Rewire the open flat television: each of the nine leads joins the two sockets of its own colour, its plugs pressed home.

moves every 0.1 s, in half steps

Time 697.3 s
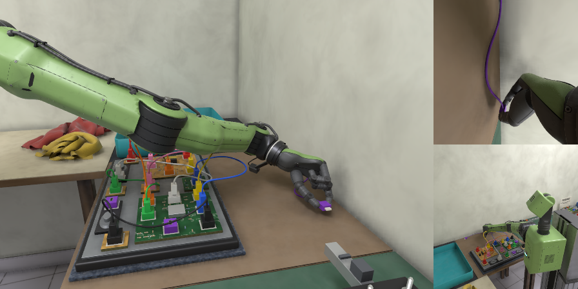C518 R557583393520551416598494520007t514530624i516559625m507544563r490542556e472534381

R457502586509494508500
R468500565509494506500
R484496536506496503500
hold
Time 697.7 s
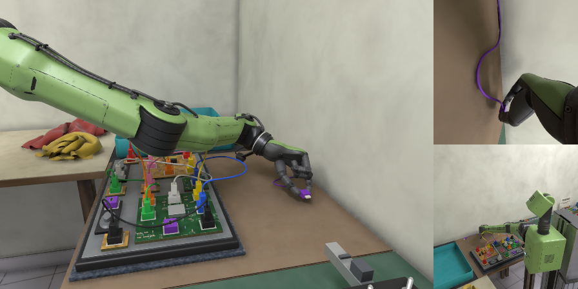C518 R550582407522557421597496524007t514530624i516559625m507545563r490542556e471537383

hold
hold
hold
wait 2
R500492500e500494500
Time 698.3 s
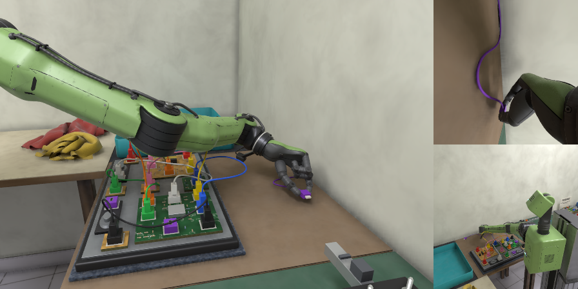C518 R550583407521557421597496524007t514530624i516559625m507545563r490542556e471537384

R500482500e500482500
R498470500e500472500
R498464500e500464500
R498456500e500458500
